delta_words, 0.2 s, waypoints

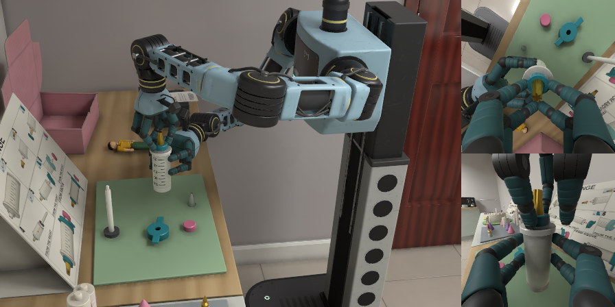R -146 728 1229, -43 0 -90, -90 -1 43, 36, tips 19 -26 131, 19 25 130, -19 25 130, -19 -26 131. L -162 673 1237, 1 100 0, -74 1 -68, 26, tips 18 21 131, 19 -22 131, -19 -6 126, -19 6 127. Base. Camera 851, 1 50 87, 100 -2 0

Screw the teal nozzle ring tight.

R right 0 tipaway 0 close 15t500529490i500457474m500457474r500544477 L right 3 away 2 cw 12 close 15t500485495i500523491m500506497r500494497 B500500500
